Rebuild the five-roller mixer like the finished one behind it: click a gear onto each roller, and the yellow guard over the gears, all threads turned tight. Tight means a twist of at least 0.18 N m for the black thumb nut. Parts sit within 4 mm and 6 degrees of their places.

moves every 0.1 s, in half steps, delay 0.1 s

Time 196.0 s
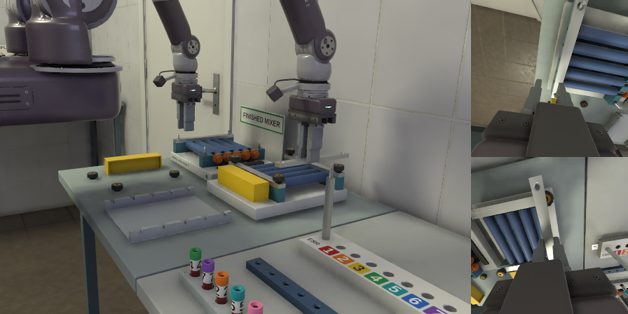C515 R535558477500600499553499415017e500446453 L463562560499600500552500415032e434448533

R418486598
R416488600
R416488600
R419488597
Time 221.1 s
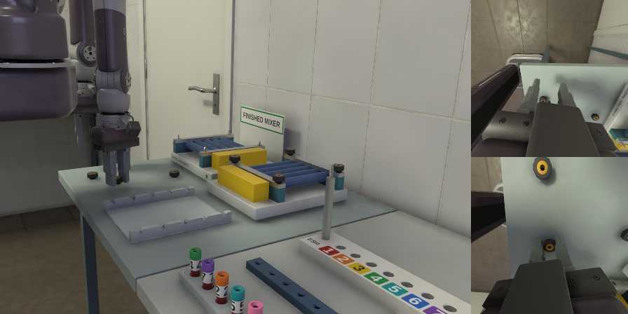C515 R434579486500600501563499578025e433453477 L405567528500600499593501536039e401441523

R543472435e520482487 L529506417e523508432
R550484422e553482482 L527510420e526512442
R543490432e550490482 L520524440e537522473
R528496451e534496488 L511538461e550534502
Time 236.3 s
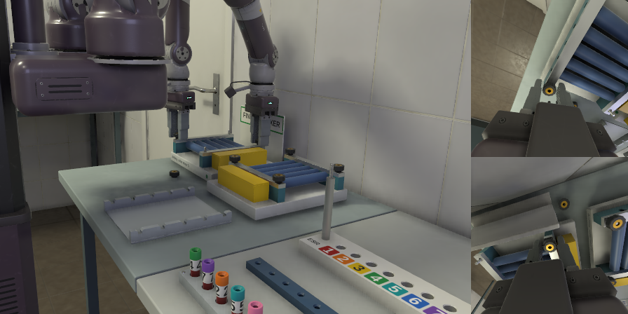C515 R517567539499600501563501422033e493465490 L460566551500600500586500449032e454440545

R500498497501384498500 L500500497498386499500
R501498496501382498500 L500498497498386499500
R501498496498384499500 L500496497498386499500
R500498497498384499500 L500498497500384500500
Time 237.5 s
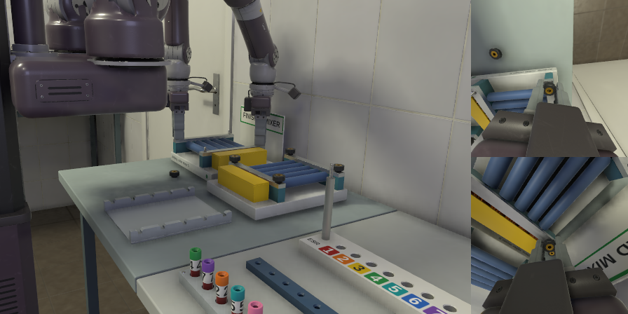C515 R518567539499600501505499600025e494465490 L460566551501600499470501595025e453440544

L500498497500488500492e540496537
R500498497500498500492 Le540496537
Le540496537
Le540496537
Le540496537
Le540496537
Le540496537
Le540496537
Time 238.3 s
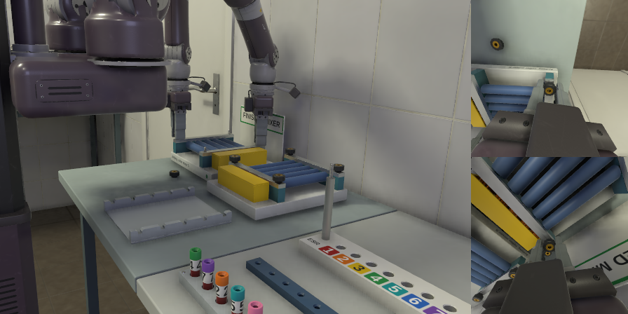C515 R518567539499600501494499600025e494465490 L460566551500600500460501592025e453440544

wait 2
R500500497500528500500 L500498497500526500500
R500500497500558500500 L500498497500558500500
R500500497500586500500 L500498497500586500500
R500500497500604500500 L500498497501604498500
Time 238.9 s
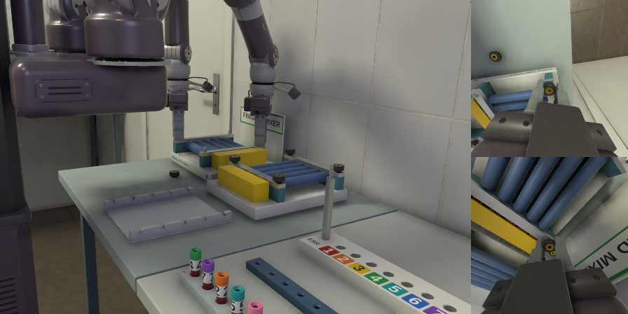C515 R518567539499600501533500594025e494465490 L460566551500600499499501600025e453440544

R500500497500612500500 L500498497501612498500
R500500497500616500500 L500498497503614500500
R500500497500618500500 L500498497503616500500
R500500497500616500500 L500498497501614498500
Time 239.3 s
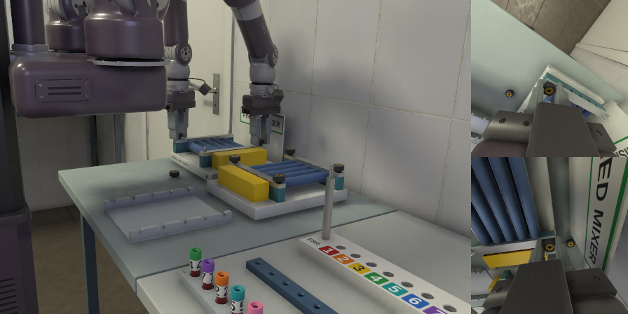C515 R517567538500600501593500537025e493465490 L460566551500600500575500566025e451441542

R500500497500618500500 L500498497500616500500
R500500497500616500500 L500498497501616498500
R500500497502616501500 L500498497501618498500
R498500499502616501500 L500498497501616498500
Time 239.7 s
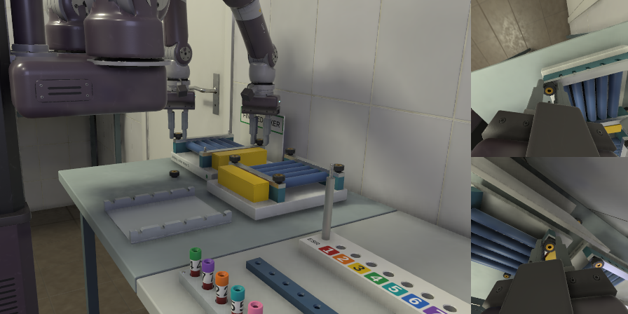C515 R517567538500600500588500452025e493465490 L460566551500600500599500484025e450441542

R498500499502618501500 L500498497501616498500
R498500499502616501500 L500498497500616500500
R498500499503616500500 L500498497500616500500
R498500499503618500500e500498500 L500498497503616500500e490504487
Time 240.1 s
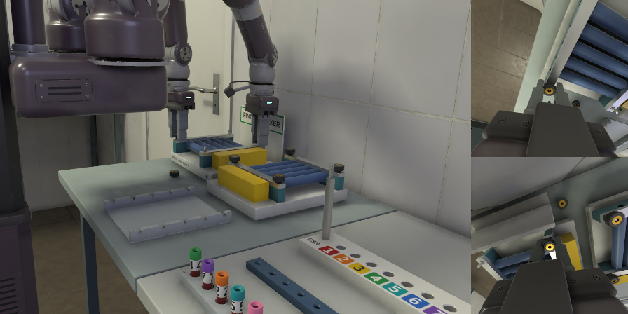C515 R517567539500600500518500402025e493465491 L460566551500600499550499414025e449441540

R498500499502616501500 L500498497503616500500
R500500500502616501500 L500496497501618498500
R501500498503616500500 L500496497500616500500
R501500498503616500500 L500496497503616500500
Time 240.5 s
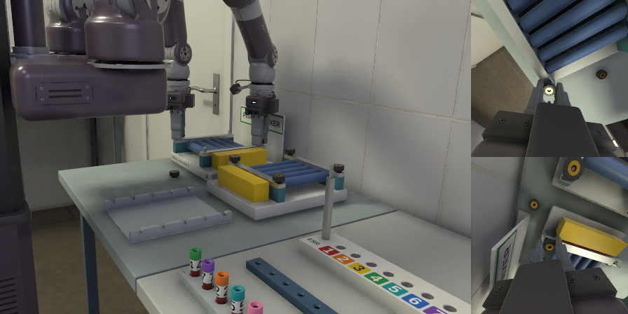C515 R517567539500600500436500423025e493465491 L460566551500600499466499406025e447442539

R501500498503616500500 L500496497503616500500
R501500498501614498500 L500496497503614500500
R501500498501594498500 L500496497501594498500
R501500498501566498510 L500496497501564498510
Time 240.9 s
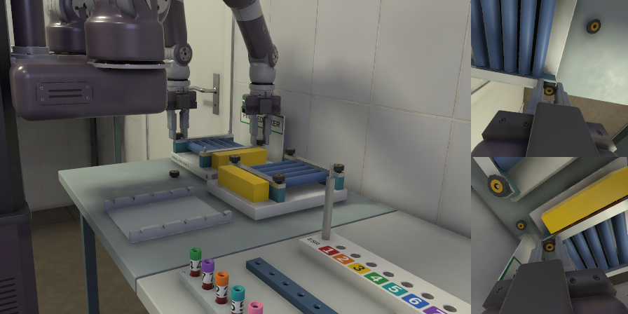C515 R517567539499600500400499494024e493465491 L460566551500600499408500460025e447442539

R500500497501512498509 L500496497501512498508
R500500497501458498500 L500498497500458500500
R500498497500418500500 L501498498500418500500
R498496499500394500500 L501498498500394500500
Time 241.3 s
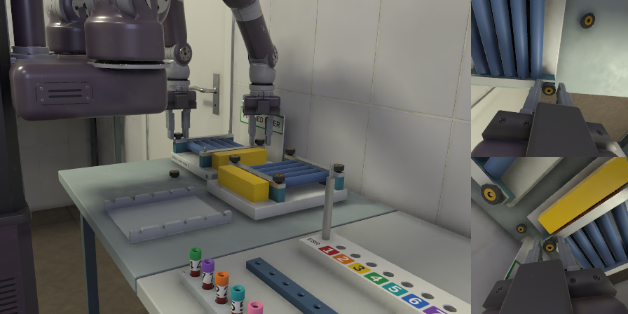C515 R517567539500600500401500483033e493465491 L460566551500600499413500450033e447442539

R497498498500384500500 L500498497500384500500
R498498496500384500500 L500498497500384500500
R498498496500384500500 L498498496500386500500
R500498497500384500500 L500498497500384500500
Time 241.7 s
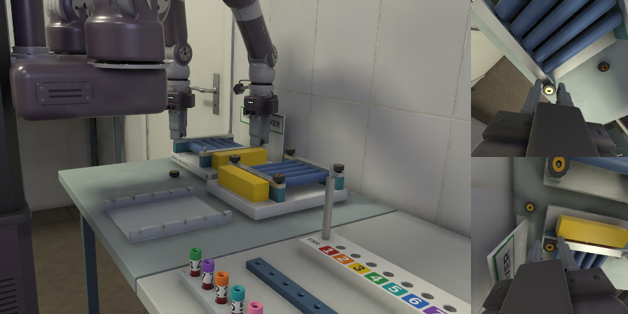C515 R517567539500600500450500414033e493465491 L460566551500600500482500402033e448441540

R500498497500384500500 L500498497498384499500
R501498496500384500500 L500500497498384499500
R499498494500384500500 L500498497500384500500
R501498496500386500500 L500498497499384502500
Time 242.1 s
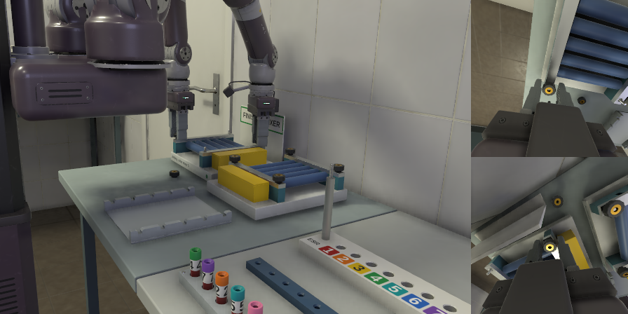C515 R517567539500600501534501406033e493465491 L460566551501600500564499423033e450441541

R500498497498384499500 L500498497499384502500
R500498497498384499500 L500498497500386500500
R500498497500384500500 L500498497500386500500
R501498496500384500500 L500498497498384499500
